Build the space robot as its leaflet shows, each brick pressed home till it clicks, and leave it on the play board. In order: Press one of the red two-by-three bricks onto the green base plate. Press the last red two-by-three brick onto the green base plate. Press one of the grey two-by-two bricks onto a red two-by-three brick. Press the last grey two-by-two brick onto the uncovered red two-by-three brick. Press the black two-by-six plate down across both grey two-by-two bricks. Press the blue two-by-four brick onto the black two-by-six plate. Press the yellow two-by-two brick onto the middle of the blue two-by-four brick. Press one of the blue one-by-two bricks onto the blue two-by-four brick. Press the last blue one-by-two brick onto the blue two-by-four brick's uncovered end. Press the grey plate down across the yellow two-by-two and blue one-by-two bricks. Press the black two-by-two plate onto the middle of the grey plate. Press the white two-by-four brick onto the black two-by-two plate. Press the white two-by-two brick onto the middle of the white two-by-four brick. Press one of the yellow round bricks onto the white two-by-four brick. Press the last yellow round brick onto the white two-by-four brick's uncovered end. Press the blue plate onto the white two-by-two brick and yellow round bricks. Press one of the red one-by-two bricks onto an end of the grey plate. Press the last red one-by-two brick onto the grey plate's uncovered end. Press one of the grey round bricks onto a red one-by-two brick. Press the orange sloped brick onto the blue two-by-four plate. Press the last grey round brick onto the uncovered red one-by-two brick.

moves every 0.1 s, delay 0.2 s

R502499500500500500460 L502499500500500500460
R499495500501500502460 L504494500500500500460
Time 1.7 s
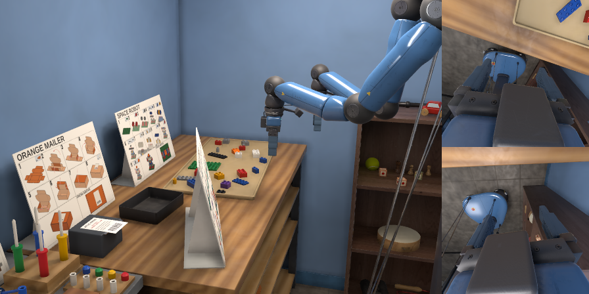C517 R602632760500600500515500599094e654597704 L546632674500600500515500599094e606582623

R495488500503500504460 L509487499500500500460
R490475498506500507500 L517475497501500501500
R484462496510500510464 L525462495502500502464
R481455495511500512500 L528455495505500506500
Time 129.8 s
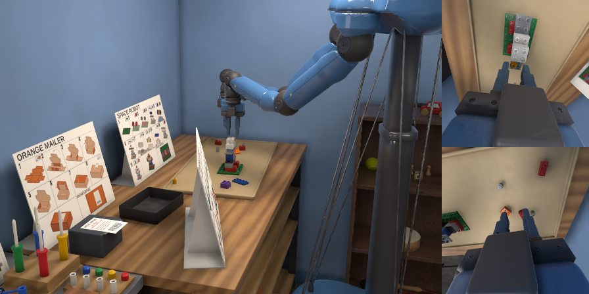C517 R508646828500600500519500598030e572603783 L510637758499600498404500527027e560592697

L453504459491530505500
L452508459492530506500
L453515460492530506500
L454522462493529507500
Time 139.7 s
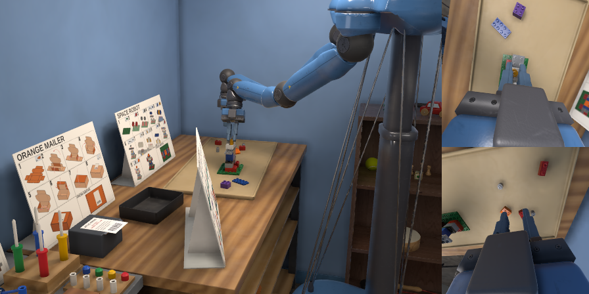C517 R508646828500600500519500598030e572603783 L510642745491590457402500519014e561585705

hold
L500498500
L500490500501500501500
L500482499504501502500
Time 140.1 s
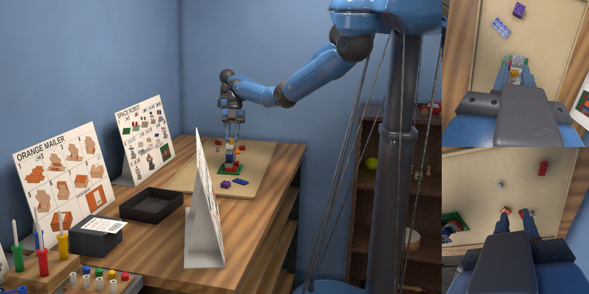C517 R508646828500600500519500598030e572603783 L510643745491590457402500519027e561585705

L500486496508504505500
L501493490512506507500
L502495487513508507500
L505500481513511504540
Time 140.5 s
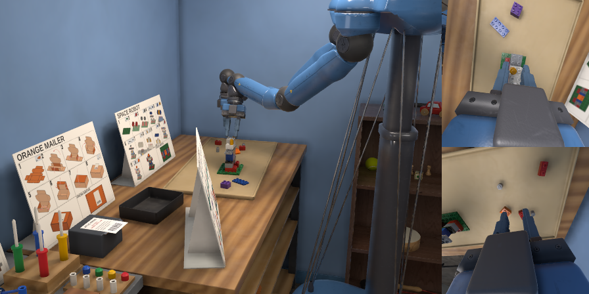C517 R508646828500600500519500598030e572603783 L510637744485593466403493523027e565596697

L510515467510519496540
L514531458506524489540
L514544459503523485540
L512549465503519485540
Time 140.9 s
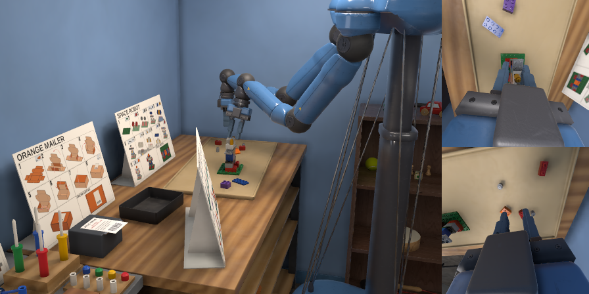C517 R508646828500600500519500598030e572603783 L514641733481597487410488542028e573612679

L511547471505516489500
L509538477506513493500
L506525485505508496500
L504514492503504498500
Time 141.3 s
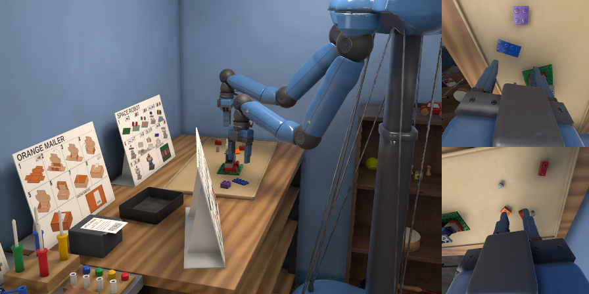C517 R508646828500600500519500598030e572603783 L519661718497600496425500566075e578619665

L502506496501502499500
L500501499
hold
hold
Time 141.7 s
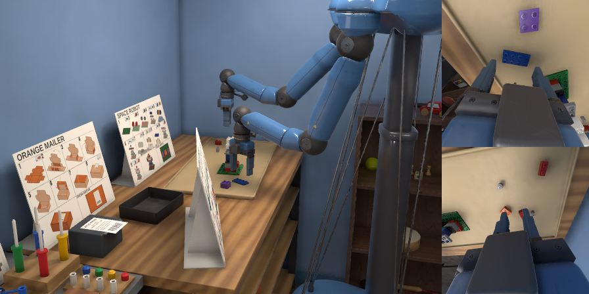C517 R508646828500600500519500598030e572603783 L520667715500600500429500571076e580620663

L500505500
L500512500
L501518500
L501520500
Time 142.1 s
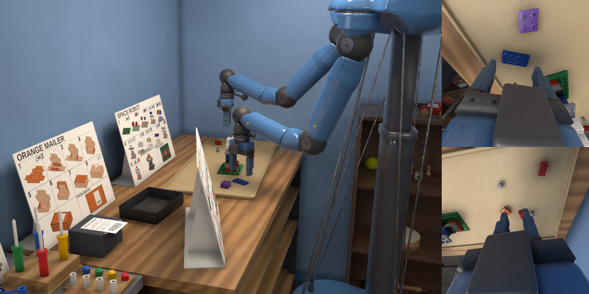C517 R508646828500600500519500598030e572603783 L520668715500600500429500571076e580620663

L500516500
L500510500
L500505500
hold
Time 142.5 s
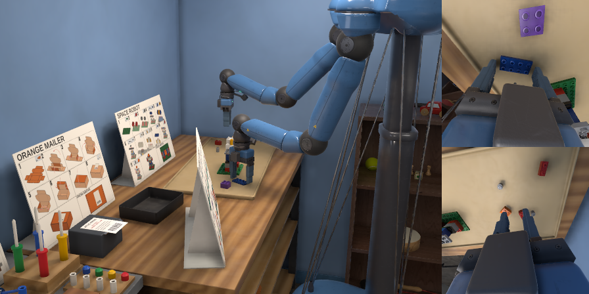C517 R508646828500600500519500598030e572603783 L520676715500600500429500570076e580620663

hold
L500499499500500500460
L500499499500500500460
L500500500500500500460
hold
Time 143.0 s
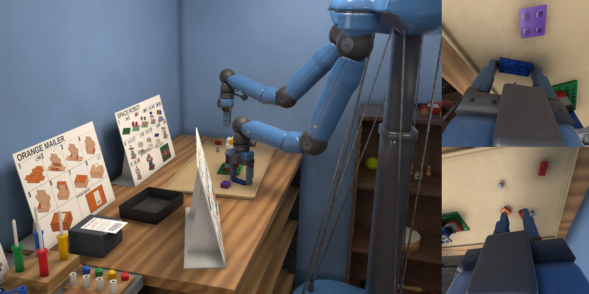C517 R508646828500600500519500598030e572603783 L520677715500600500429500570076e580620662

L500499500500500500460
L500499500500500500490
L500500500500500500490
L500500500500500500490
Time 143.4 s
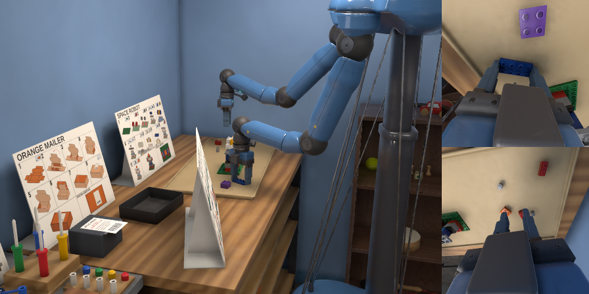C517 R508646828500600500519500598030e572603783 L520677715500600500429500570063e580620663

hold
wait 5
L501490500
L500478502500502500500
L498463508500506500500
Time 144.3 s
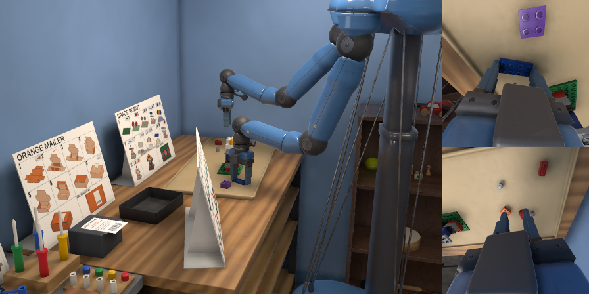C517 R508646828500600500519500598030e572603783 L520676715500600500429500570063e580620663

L497450514500510500500
L495444519501513502500
L494444523503516504500
L492449531504522506500
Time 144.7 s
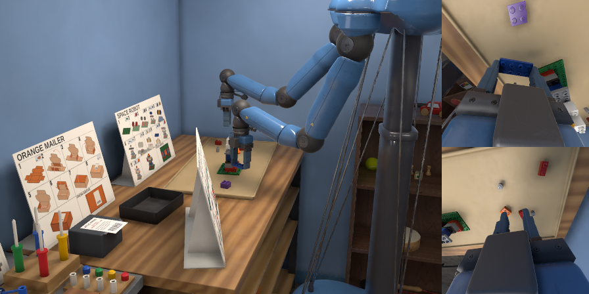C517 R508646828500600500519500598030e572603783 L518655720498600501440498580063e576617667

L490458540504528506500
L489474547499534501500
L489488549492537495500
L491497544493533495500
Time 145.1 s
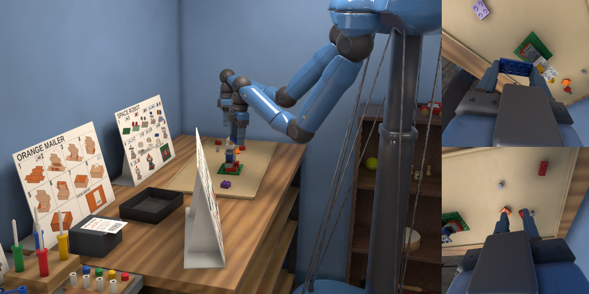C517 R508646828500600500519500598030e572603783 L514637737495600506478493597063e568609680

L492501536497527498500
L495506521500516500500
L498510508501506500500
L501508501
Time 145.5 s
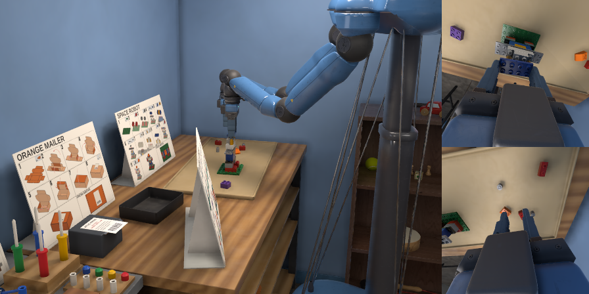C517 R508646828500600500519500598030e572603783 L511637753500600499516501599063e562598692

L501503499
L500501499500500501500
hold
L500500501500500500500
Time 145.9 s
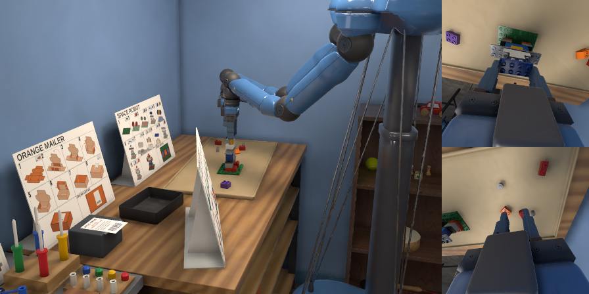C517 R508646828500600500519500598030e572603783 L511640753500600500519500598063e561597693

hold
hold
hold
L500501500
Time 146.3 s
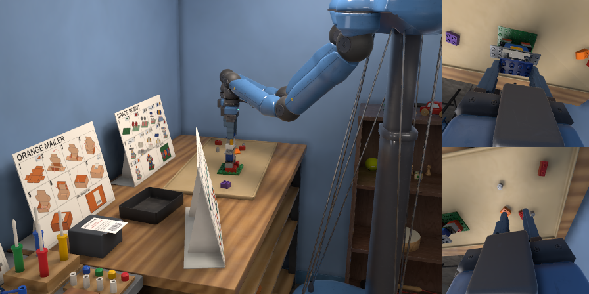C517 R508646828500600500519500598030e572603783 L511640753500600500519500598063e561597693

hold
L500501500
L500501500
L500502500
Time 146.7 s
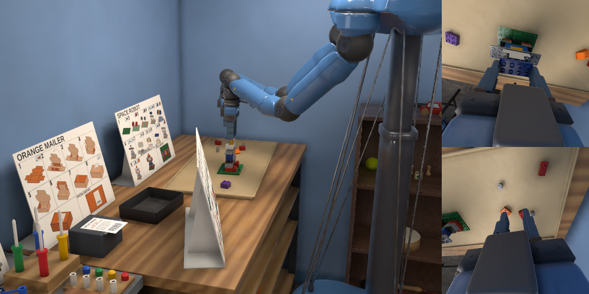C517 R508646828500600500519500598030e572603783 L511640753500600500519500598063e561597693

L500503500
L501505500
L501509500
L500512500
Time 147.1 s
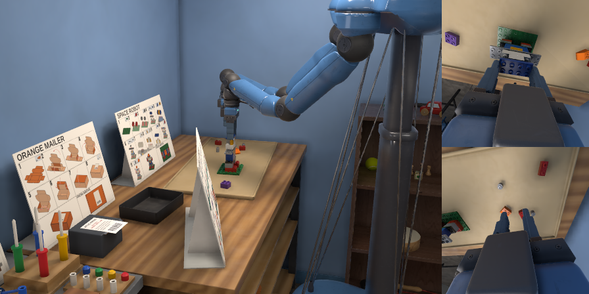C517 R508646828500600500519500598030e572603783 L511641753500600500519500598063e561597693

L501512500
hold
hold
L501505500
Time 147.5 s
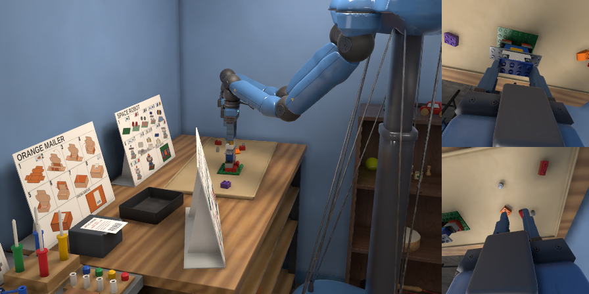C517 R508646828500600500519500598030e572603783 L511642753499600500519500598063e561597693

L501501500500500499512
hold
hold
hold
L500499500
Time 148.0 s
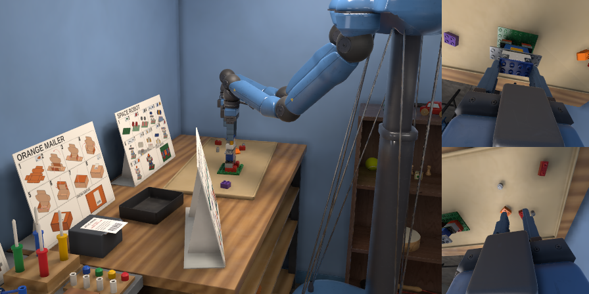C517 R508646828500600500519500598030e572603783 L511642753500600500519500598068e561597693

hold
R500499501500499500514 L500498499
R497497505500492500500 L500491499
R495493511500483500500 L499484497
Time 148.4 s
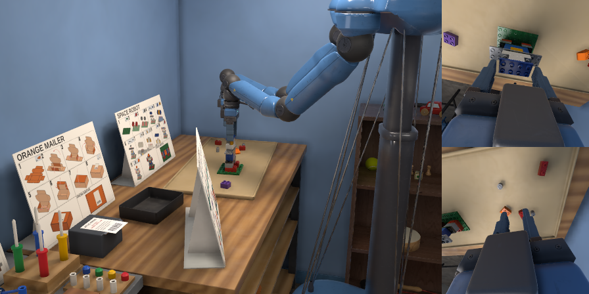C517 R508646828500600500519500598030e572603783 L511642754500600500519500598075e561597693

R491487520500470500500 L495482487
R487483528500458500500 L490484473500500501460
R485481531500452500500 L483488460503500504460
R485480531500451500500 L479491451506500506460
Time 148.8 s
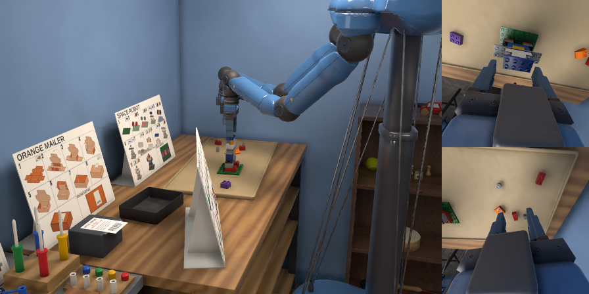C517 R505642835500600500483500599044e567595789 L509635749500600500519500598075e560598690

R487481528501456501500 L478491446506500508500
R489484523501463501500 L478491447505500509461
R493489517501474500500 L481492453503500507500
R496493511500484500500 L484494461502500505500
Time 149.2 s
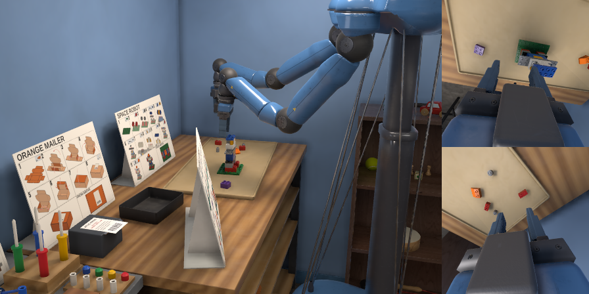C517 R498634848500600500424500565044e560579799 L500631728490599509519494598047e562608675

R498498505500492500500 L489496474501500504500
L493497485
L497499493499500501500
R500499500
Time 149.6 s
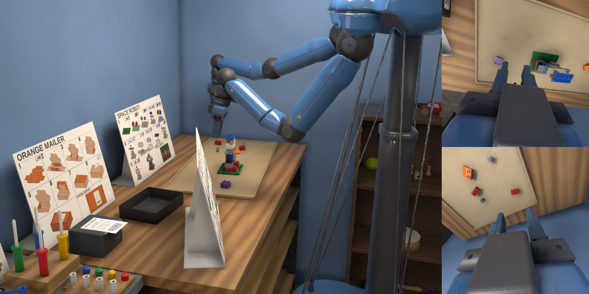C517 R497632852501600500412501547044e558574801 L494628713482598512520491598030e562611669

L501500500
hold
hold
R500503500e501506500 L500503500e500504500
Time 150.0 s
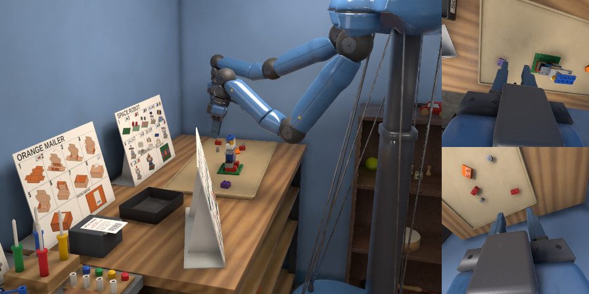C517 R497632852500600500412500547044e558574801 L493628712482598511520492598030e562611668

R500510500e501512500 L500509500e500510500
R500516500e501518500 L500516500e500516500
R500521500e501521500 L500521500e501520500
R500526500e501522500 L500526500e502522499
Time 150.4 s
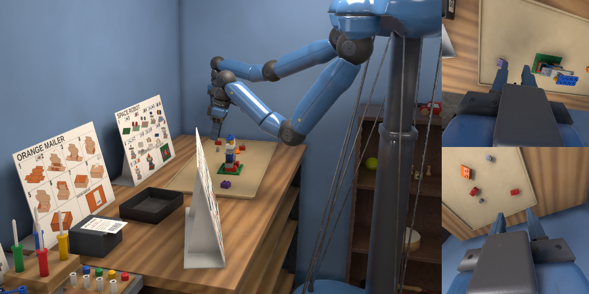C517 R497636852500600500412500548044e558579801 L493632712482598511520492598030e562615668

R500525500e500521500 L500525500e502522499
R500522500e500521500 L500523500e501521499
R500520500e501522500 L500520500e500521500
R501521500e501523500 L501521500e500521500
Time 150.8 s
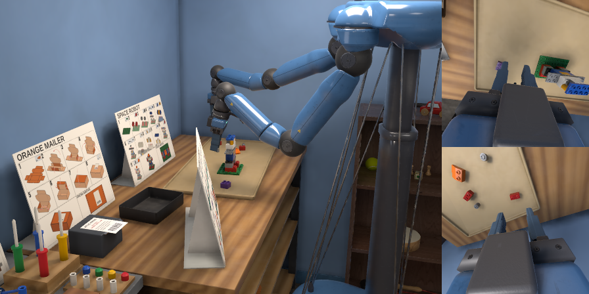C517 R497647852500600500412500548044e558588801 L493643712482598511520492598030e563625668

R501521500e501522500 L500520500e500521500
R500521500e500521500 L500520500e500521500
R500521500e500521500 L500521500e500521500
R500520499e500522500 L500521500e500521500
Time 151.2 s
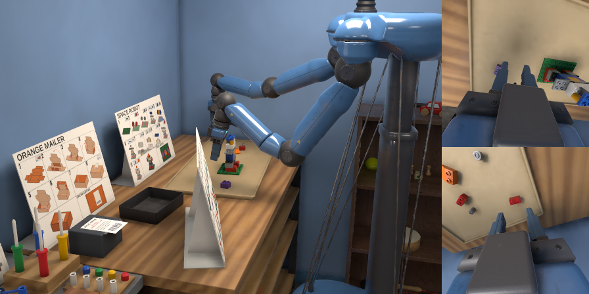C517 R497655852500600500412500548044e558595801 L493652712482598511520492598030e563632668

R500520499e501522500 L500520500e500521500
R500517500e500522500 L500517500e499520500
R500512500e500519500 L501511500e498517501
L501504500
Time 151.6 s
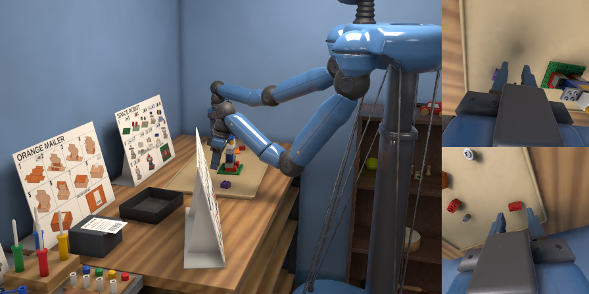C517 R497665852500600500412500548044e558605801 L493661712482598511520492598030e563642668

hold
L500500499
hold
hold
